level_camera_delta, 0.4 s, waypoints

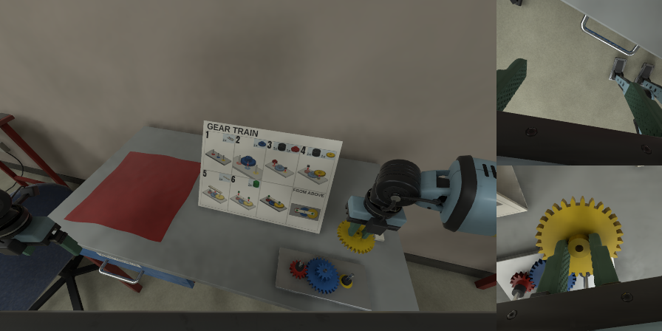R 296 520 266, 0 100 1, 97 0 -23, 23. L -493 518 217, 0 100 0, 100 0 0, 110. Base. Head 0 45. Camera 1428, 0 71 71, 100 0 0

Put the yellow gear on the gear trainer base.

R467504408499500500477 L500500500500500500500 B500500500
